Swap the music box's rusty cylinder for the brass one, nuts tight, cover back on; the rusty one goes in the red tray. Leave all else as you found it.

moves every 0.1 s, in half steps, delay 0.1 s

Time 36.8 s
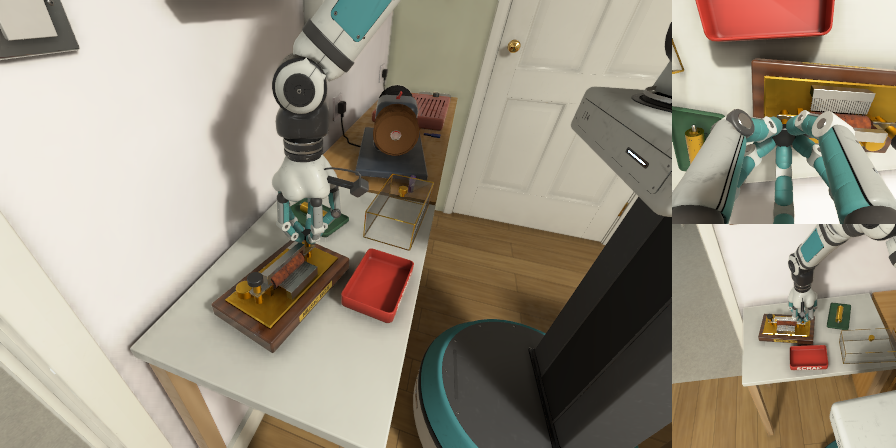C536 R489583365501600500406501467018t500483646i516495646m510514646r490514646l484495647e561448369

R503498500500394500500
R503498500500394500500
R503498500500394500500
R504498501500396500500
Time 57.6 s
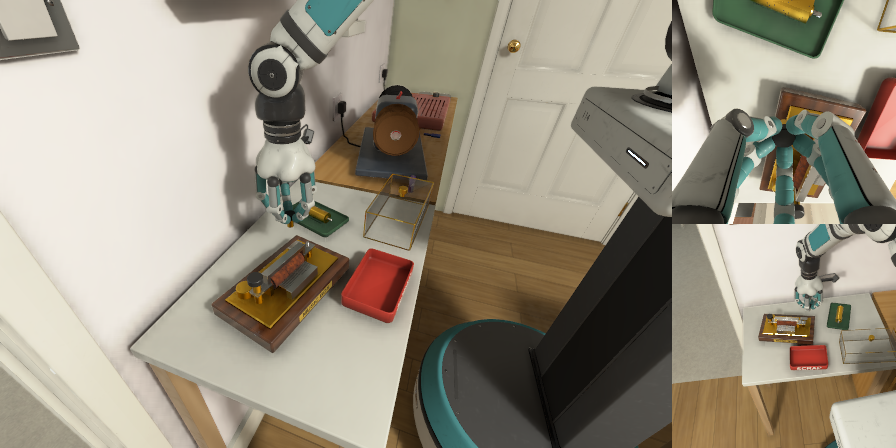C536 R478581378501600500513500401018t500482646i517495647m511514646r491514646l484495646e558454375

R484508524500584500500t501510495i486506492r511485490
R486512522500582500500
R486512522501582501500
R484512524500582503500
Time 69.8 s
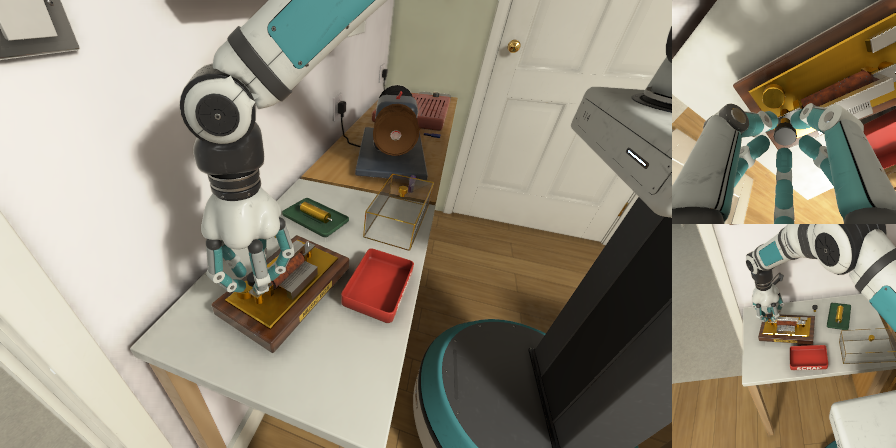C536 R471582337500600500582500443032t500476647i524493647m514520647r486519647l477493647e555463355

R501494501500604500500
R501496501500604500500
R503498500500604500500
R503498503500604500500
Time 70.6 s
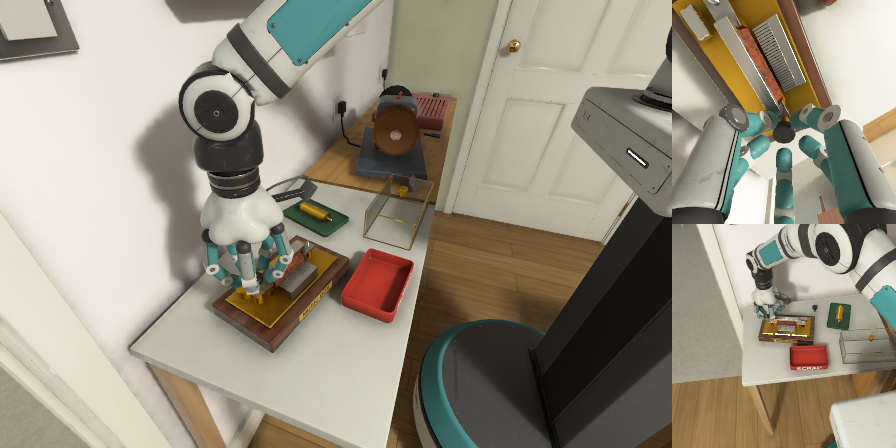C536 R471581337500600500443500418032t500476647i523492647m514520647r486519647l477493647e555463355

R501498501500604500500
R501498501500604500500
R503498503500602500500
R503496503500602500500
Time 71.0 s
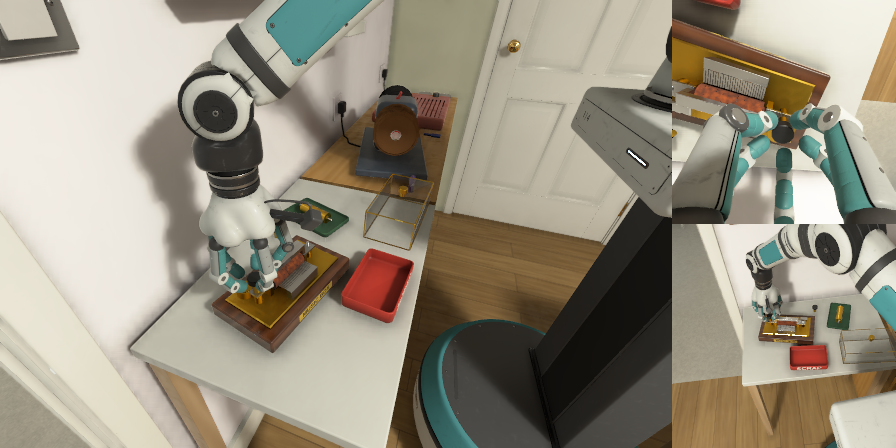C536 R471581337501600500402501481032t500476647i523492647m514520647r486519647l477493647e555463355

R503498503500604500500
R503498500500604500500
R503498500500604500500
R501496501501604501500
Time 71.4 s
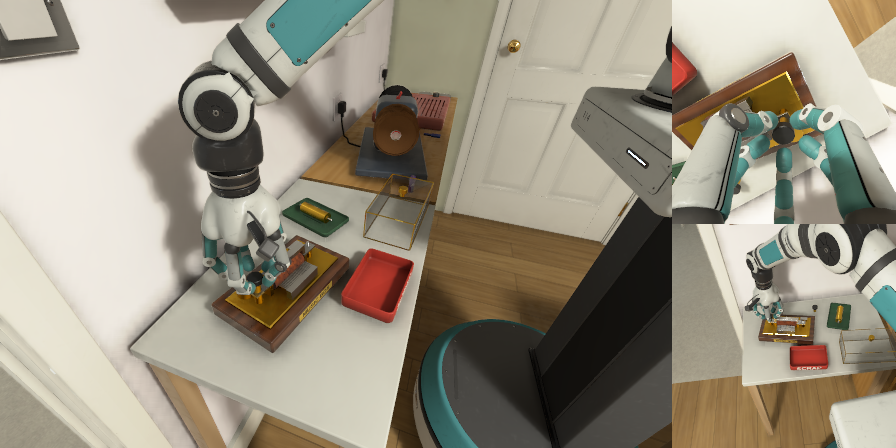C536 R471582337501600500417501556032t500476647i523492647m514520647r486519647l477493647e555463355

R501496501501602501500
R503498500499602501500
R503500503499604501500
R503500503500604500500
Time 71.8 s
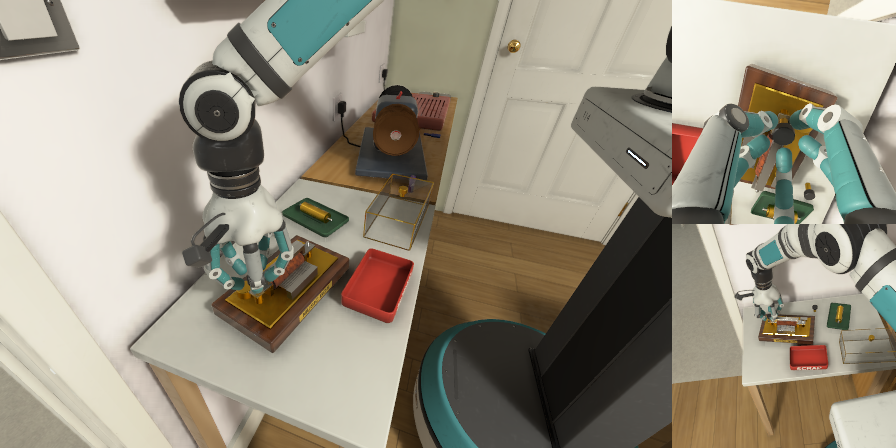C536 R471582337500600500480500598032t500476647i523492647m514520647r486519647l477493647e555463355

R501502501500604500500
R503502500500604500500
R501502501500602500500t500502500i499501500m499499500r501498500l502501500
R501500501500602500500t500506500i495502500m497496500r503496500l505502500
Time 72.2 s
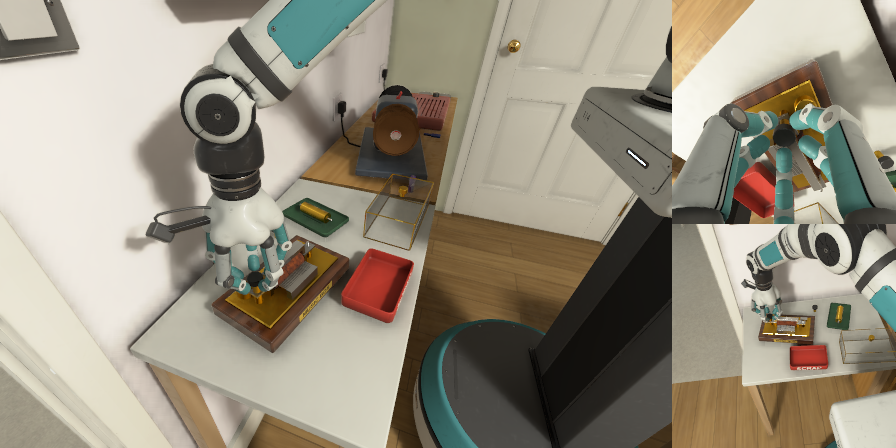C536 R471582337500600500555500583031t500476647i523492647m514520647r486519647l478493647e554464355

R503500503500604500500r503495500
R504498501501576501500t500506500i495502500m497496500r503495500l505502500
R503498500501534501500t500506500i495502500m497496500r503495500l505502500
Rt500501500i495502500m497496500r500499500l506502500
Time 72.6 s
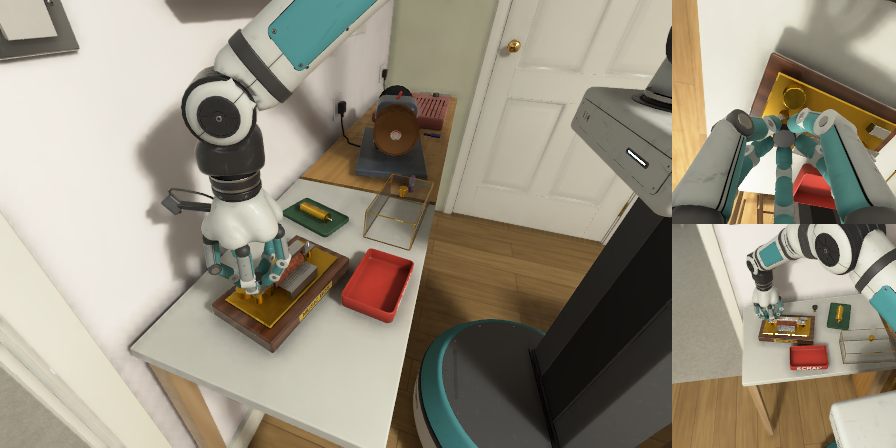C536 R471583337500600500590500543021t500482648i518494647m512516647r489515648l483495647e554464355

Rt500500499i499500500m500499500r500500499l504501500
R503498503t500506496i494502496m496495496r505493495l506501496
R503498503500472500500t500510495i489503493m493491493r508488493l511503493
R501498501500430500500t500512494i485505491m491487491r510486491l514505490
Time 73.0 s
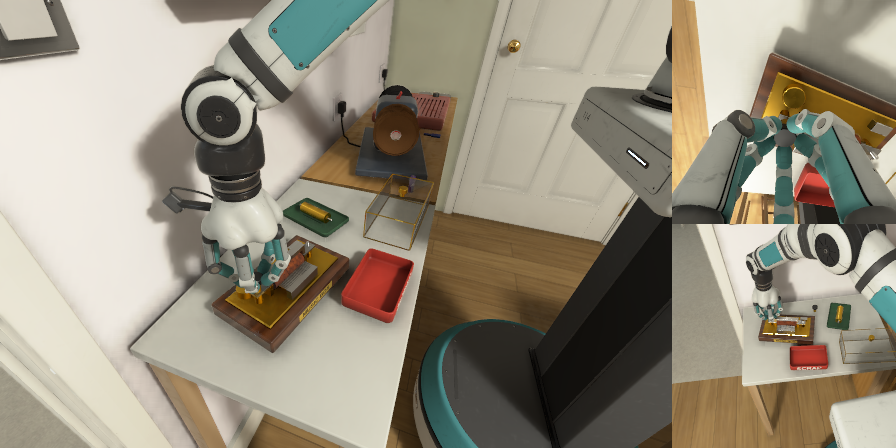C536 R471583337500600500586500550019t500483647i517495647m511515647r489514647l484495647e554464355

R501498501500402500500t500511495r510488492
R501496501499396501500i486504492
R501496501497394500500l513505492
R501496501500394500500
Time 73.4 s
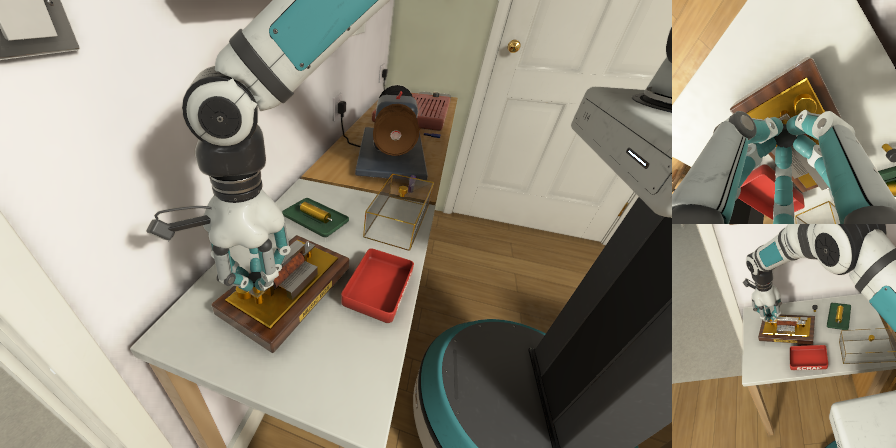C536 R471583337500600500528500596018t500484647i517495646m510515646r489514647l485495646e554464355

R500498503500394500500
R500498503500394500500
R500496503500396500500
R501498501500396500500
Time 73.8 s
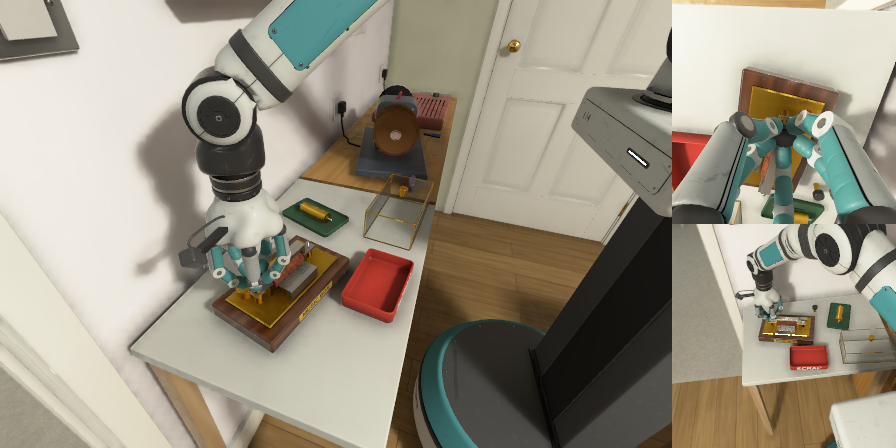C536 R471583337500600500451500587018t500484647i516495646m510515646r489514647l484495646e554464355

R500498500499394501500
R500498500499394501500
R500498500500394500500
R500498500500394500500
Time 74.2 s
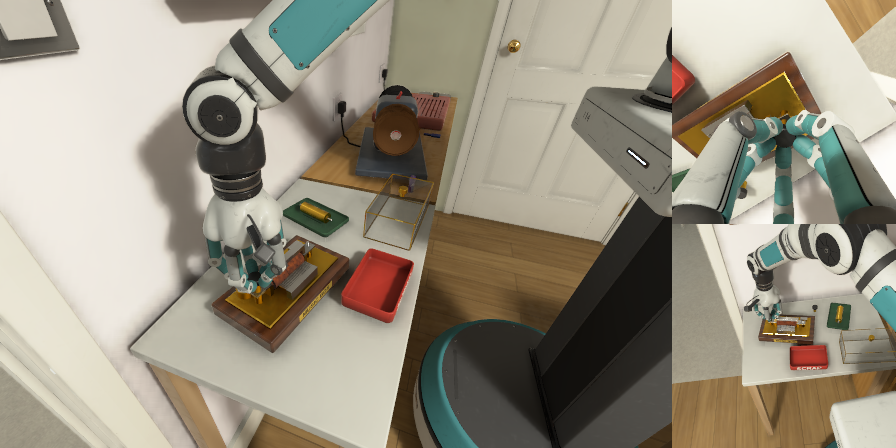C536 R471583337501600500404501526018t500484647i516495646m510515646r489514647l484495646e554464355

R500498500500394500500m493488493l513506492
R500498500500394500500
R500498500499394501500
R501498499499394501500
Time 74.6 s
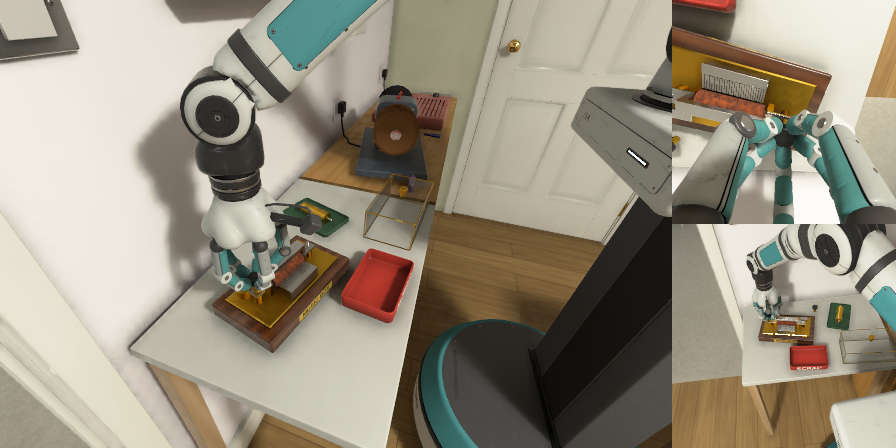C536 R471583337501600500414501449018t500484647i517495646m510515646r490514647l484495646e554464355

R501498499500394500500
R501498499500394500500m493488493r511489493l513507492
R501498499500396500500
R501498499499396501500
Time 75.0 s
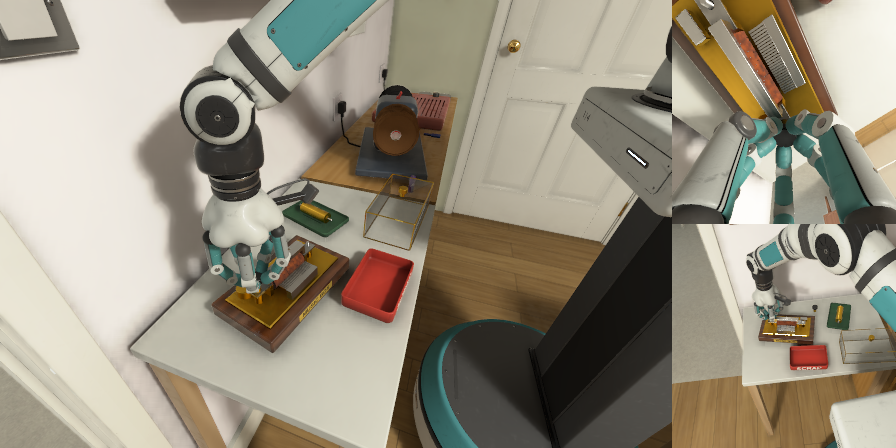C536 R471583337501600501475501403018t500484647i517494646m511515646r490514647l484495646e554464355

R503498500499394501500
R504498498500394500500
R504498498500394500500r509488492l513505492
R503498500500394500500
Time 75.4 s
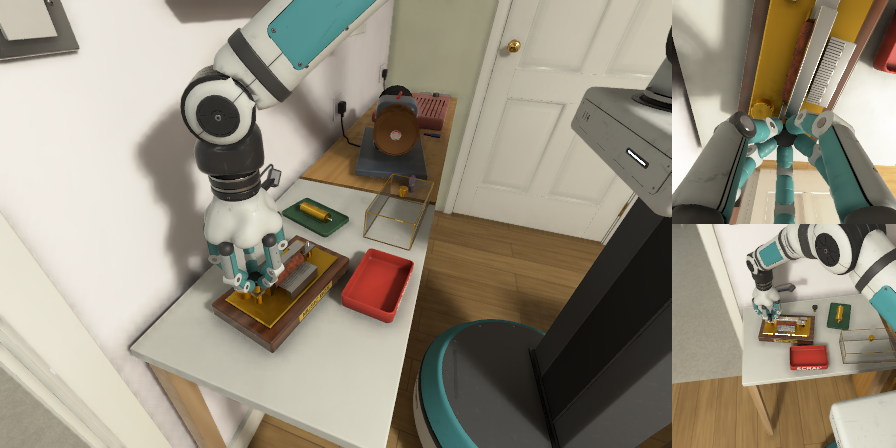C536 R470583337500600500552500415018t500484647i517494646m512514646r491514647l485496646e554464355

R504498501500394500500
R504498501500394500500t500507497i491503496m494493496r505493496l508503496
R504498501500394500500t500501499i498501499m499499499r501499499l501501499
R504498501500408500500t500499500i501500500m501500500r500501500l499500500
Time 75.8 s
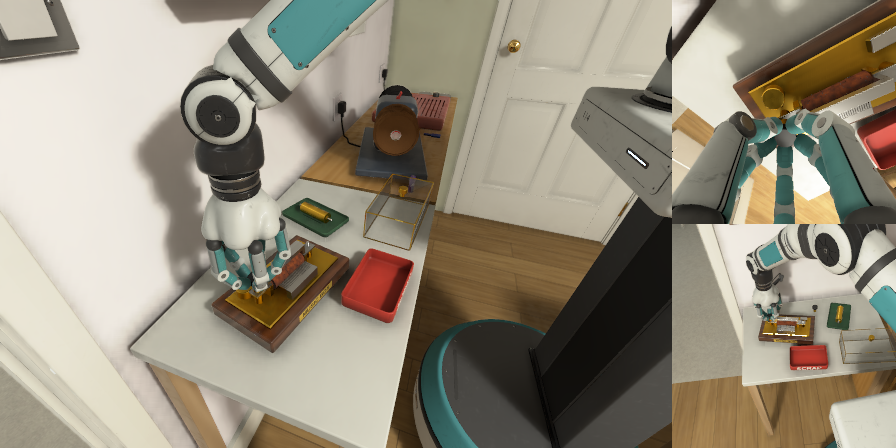C536 R471582337500600500598500478019t500483647i517494647m511515647r490514647l484496647e554464355

R504500501500448500500m501500500r500501500
Rt500499500m501500500r500501500l499500500
R501498501500498500500i501500500m501501500
R501498501t500496499i504498499m503504499r498503499l496499499
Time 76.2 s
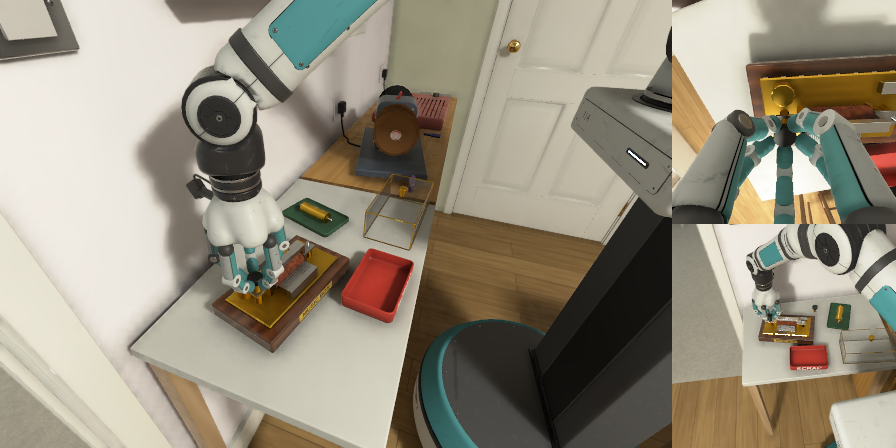C536 R471583337500600500600500501022t500481647i519494647m513516647r490516647l482495647e554464355

Rt500493499i507498499m503505499r496506499l494498499
R503498503499508501500t500494499i505498500m502504500r496505499l495498500
R503496503499544501500t500497500i502500501r497502500
R501492501500582500500m499500500r499500500
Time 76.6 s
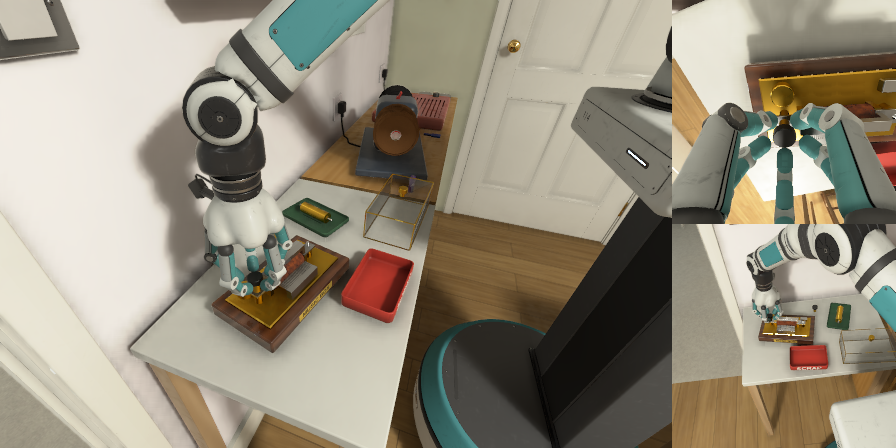C536 R471583337500600500599500487033t500475646i524492647m515520646r486520646l478493646e555463355

R500490500500600500500t500501500i499501500m499499500
R501492501500602500500m499499500l500499500
R503494500500602500500
R503496500500604500500
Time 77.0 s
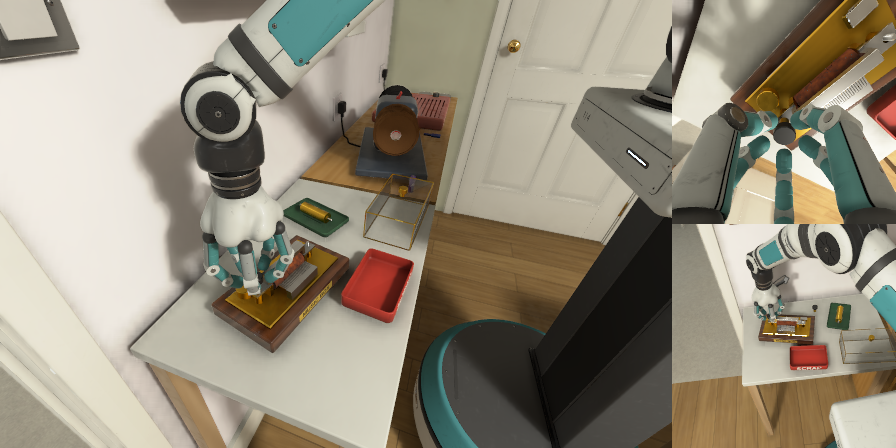C536 R471582337500600500563500422032t500476646i523493647m514519646r486520646l477493646e555463355

R501496501500604500500
R503496503500604500500
R503498503500604500500
R501498501500602500500
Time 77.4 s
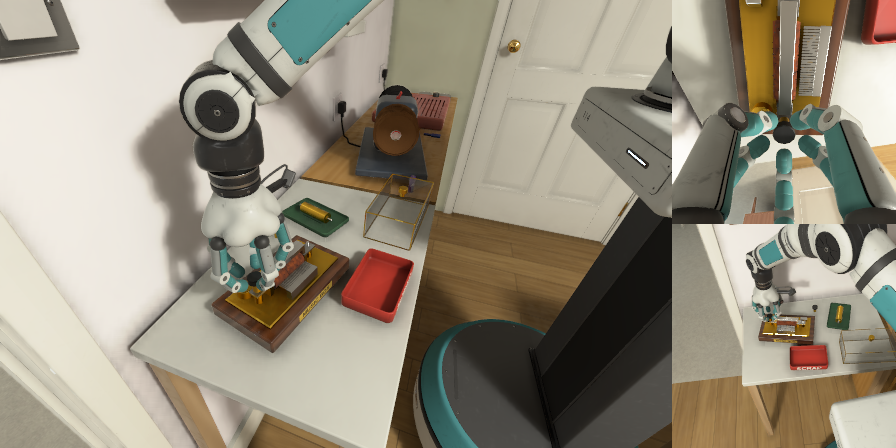C536 R471581337500600500489500401032t500476646i523493647m514519646r486520646l477492646e555463355

R501498501500602500500
R504498501500604500500
R504498501500604500500
R501496501500604500500
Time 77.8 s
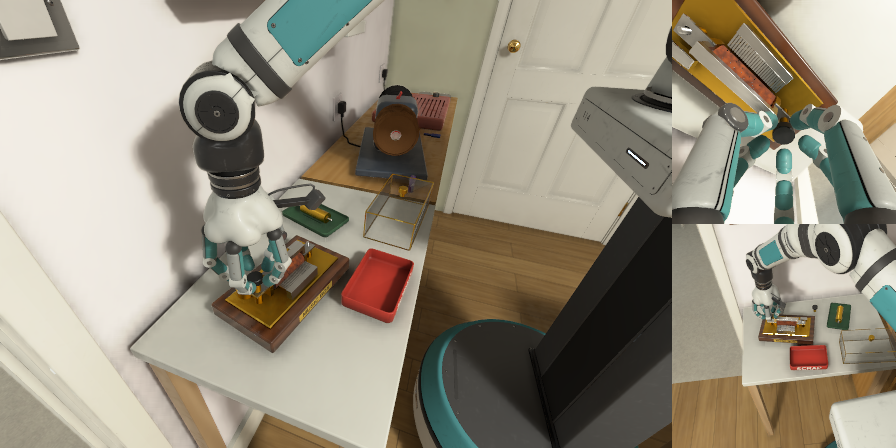C536 R471582337500600500423501437032t500476646i523493647m514519646r486520646l477492646e555463355

R501496501500604500500
R501498501500602500500
R501498501500602500500
R503498503499604501500
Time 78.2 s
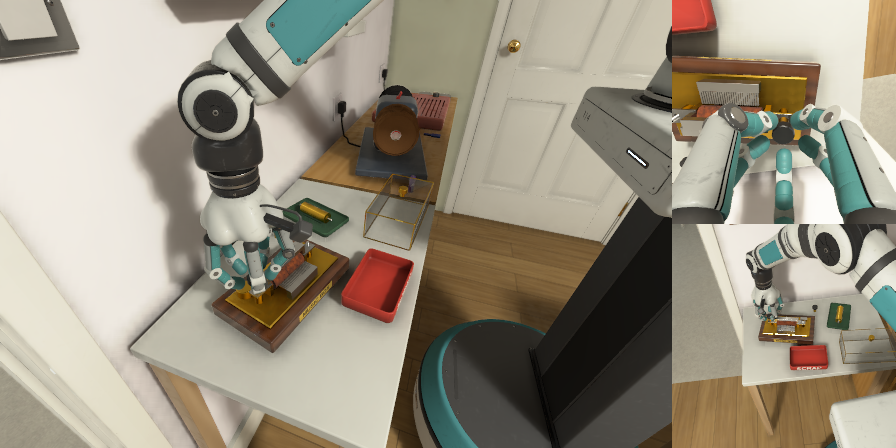C536 R471581337501600500400501509032t500476646i523493647m514519646r486520646l477492646e555464355

R504498501499604501500
R503496500500604500500
R501496501500604500500
R501498501500602500500
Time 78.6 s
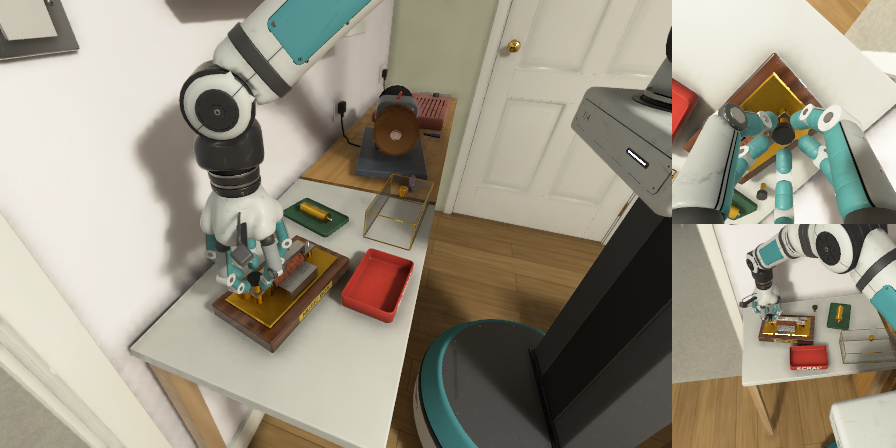C536 R471581337500600500436500577032t500476646i523493647m514519646r486520646l477492646e555463355

R503498503500602500500
R503500500500604500500
R503502500500604500500
R501502501500602500500
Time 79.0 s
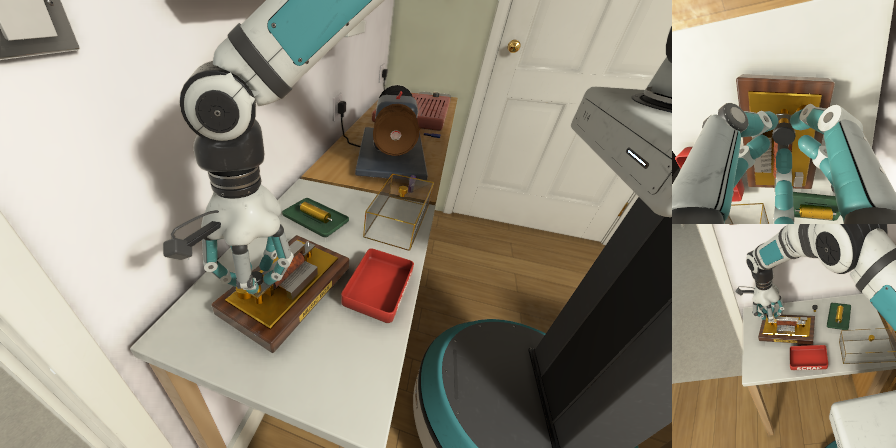C536 R471582337500600500509500600032t500476646i523493647m514519646r486520646l477492646e555463355

R503502503500602500500
R503502503501604501500t500503500i497501500m498498500r501498500l503501500
R503500500501604501500t500505500i495501500m497496500r503496500l504502500
R503498500500594500500l504502500
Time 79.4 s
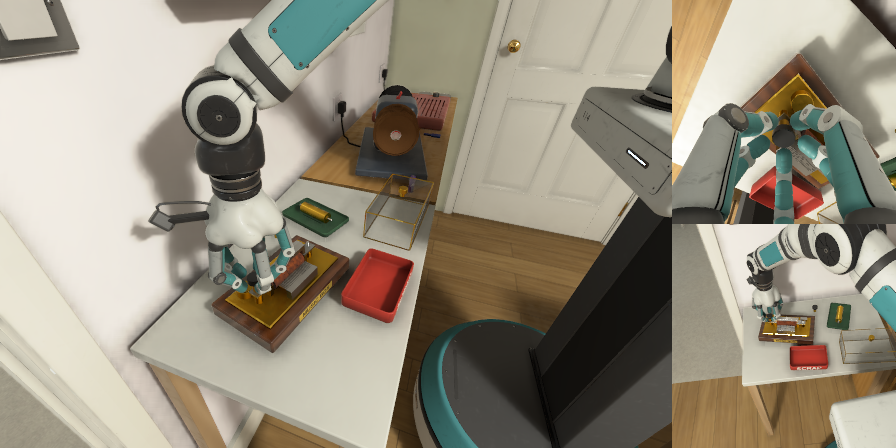C536 R471583337500600500576500565028t500478646i521493647m513518647r487519646l479493647e554464355

R501498501500556500500t500505500i495501500m497496500r503496500l505502500
Rt500505500i495502500m497496500r503496500l505501500
Ri495502500m498498500r503496500l505501500
R504498501499500501500t500501499i498501499m499498499r501499499l502500499
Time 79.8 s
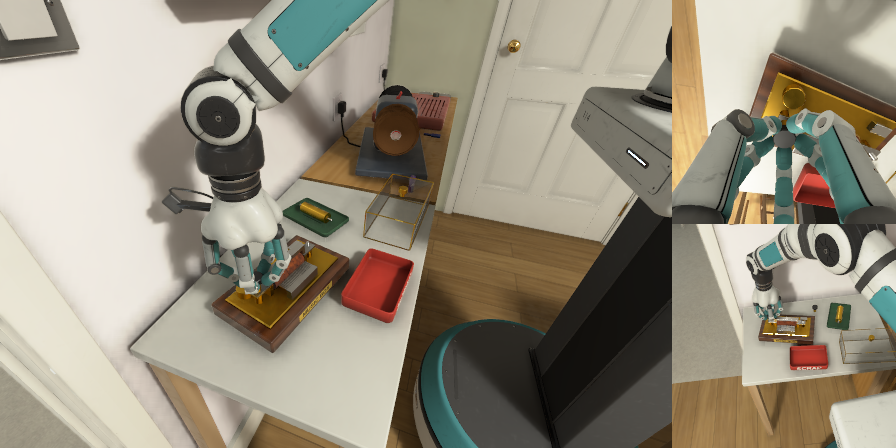C536 R471583337500600500590500544021t500483647i517494648m511515648r489515647l483495647e554464355

R504498501t500504497i493502496m495494496r504494496l506502496
R501498501500500500500t500508495i488504493m492489493r507490493l511504493
Rt500510495i486505492m491488492r508489493l514505492
hold
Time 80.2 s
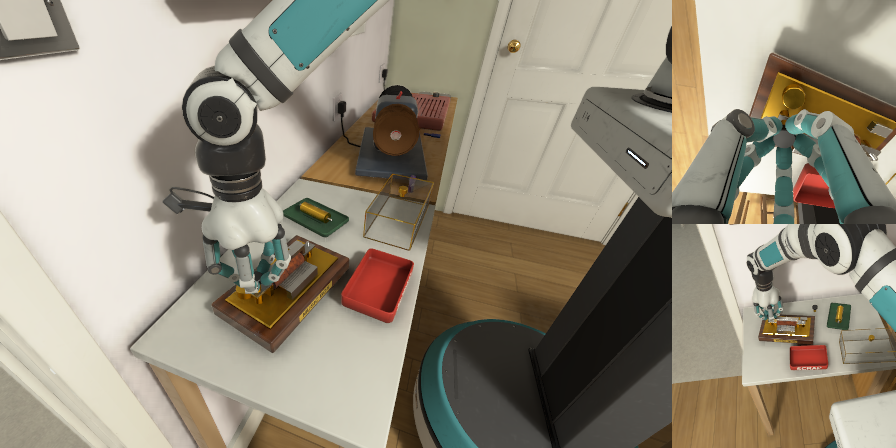C536 R471583337500600500590500544019t500483646i516494647m511514647r490514646l484495646e554464355

R503496500500490500500l513504493
R501496501500452500500
R501496501500414500500
R501496501499398501500i487504492
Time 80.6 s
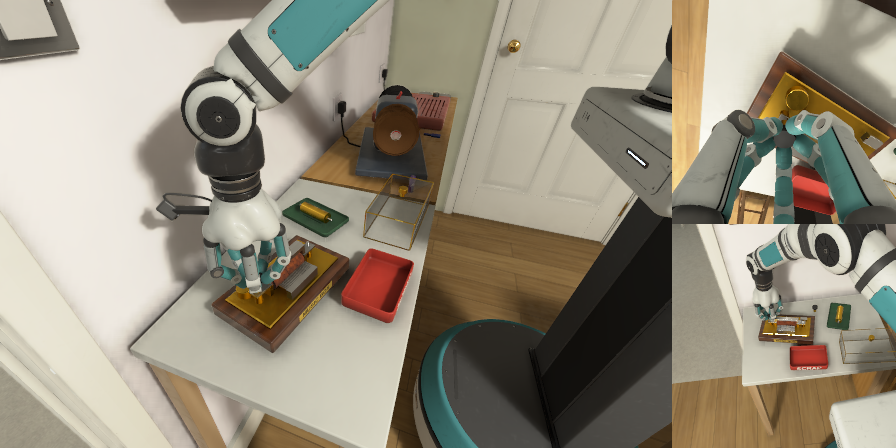C536 R471583337500600500570500572018t500484646i516495647m510515647r489514646l484495646e554464355

R501496501499394501500
R501496501500394500500
R501496501500396500500
R501496501500396500500
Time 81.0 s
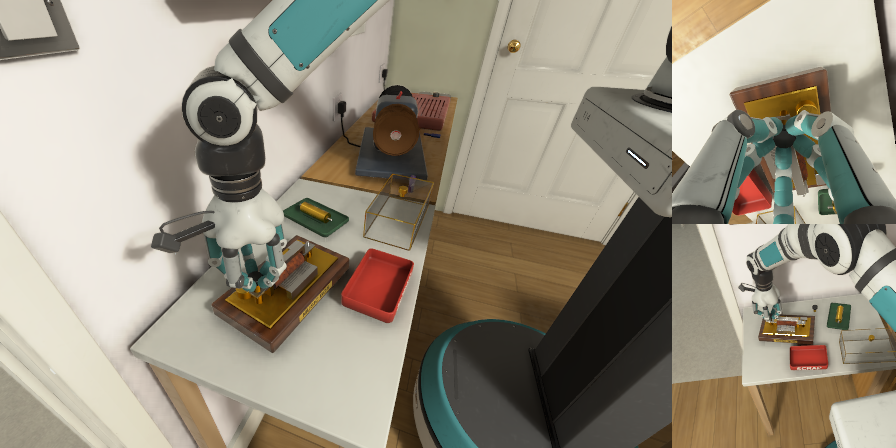C536 R471583337500600500498500600018t500484646i516495646m510515646r489514646l484495646e554464355

R501496501500394500500
R501496501500394500500
R501496501500394500500i487503493m493488493r509490493l513506493
R501496501500396500500
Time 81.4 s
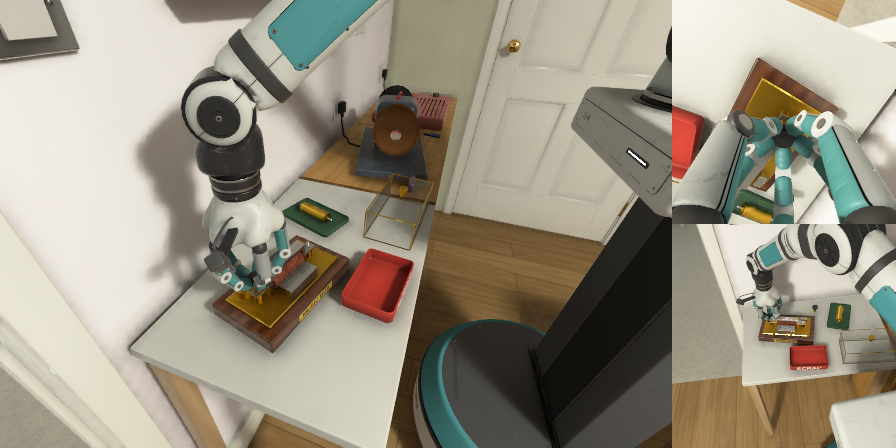C536 R471583337500600500427500569018t500483646i516495646m510514646r489514646l484494646e554464355

R501496501500396500500
R501496501499394499500
R501496501499394499500
R501496501499394501500
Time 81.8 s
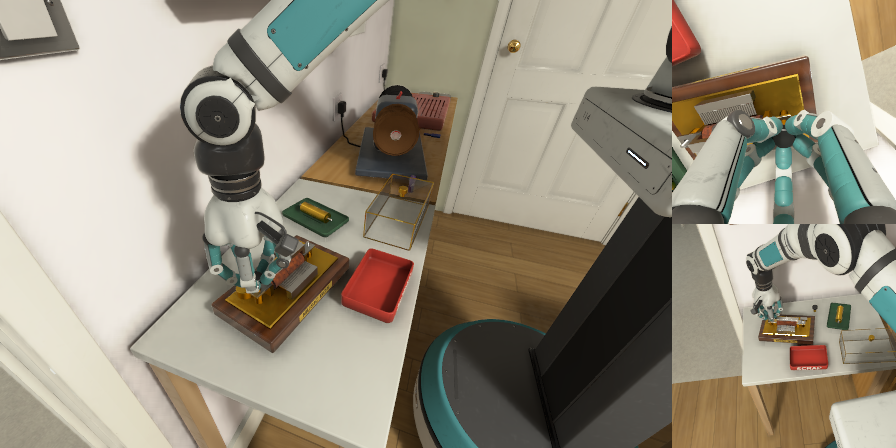C536 R471583337501600500400501496018t500483646i516494646m510514646r489514646l484495647e554464355

R501496501499394501500
R501496501500396500500
R500496500500396500500
R501496499500394500500
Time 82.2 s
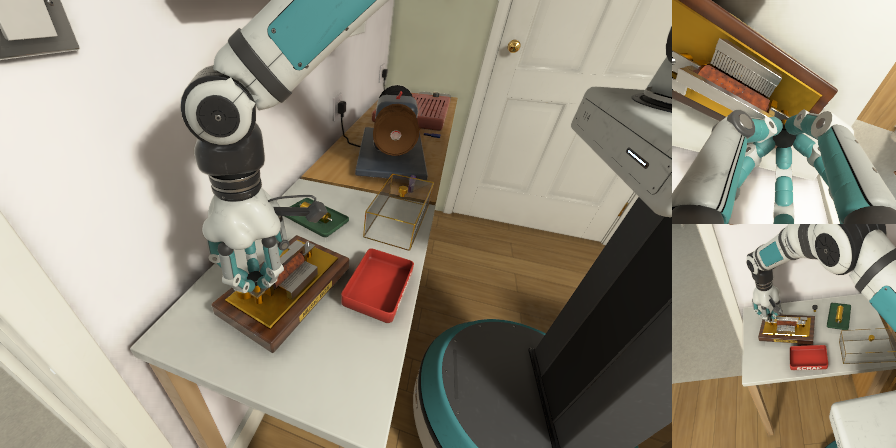C536 R471583337501600500432501426018t500483646i516494647m510514646r490514646l484495646e554464355

R503496500500394500500
R503496500500396500500
R503496500499396501500
R503496500499394501500
